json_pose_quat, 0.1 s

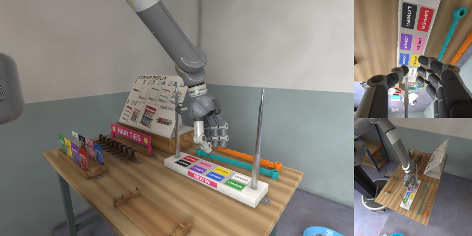R 589 -289 118, 0 -27 -96, 93 -35 10, 21, tips 0 -24 176, 30 21 178, 0 21 178, -30 21 178. Base. Camera -41 -343 375, 93 26 -25, 26 -96 -1
{"arm": {"position": [0.589, -0.289, 0.118], "rotation": [0.111, 0.819, 0.558, -0.077], "gripper": 0.021, "thumb": [0.000, -0.024, 0.176], "index": [0.030, 0.021, 0.178], "middle": [0.000, 0.021, 0.178], "ring": [-0.030, 0.021, 0.178]}, "base": [0.000, 0.000, 0.000]}

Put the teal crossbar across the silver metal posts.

{"arm": {"position": [0.632, -0.316, 0.103], "rotation": [0.082, 0.827, 0.555, -0.036], "thumb": [0.000, -0.023, 0.176]}}
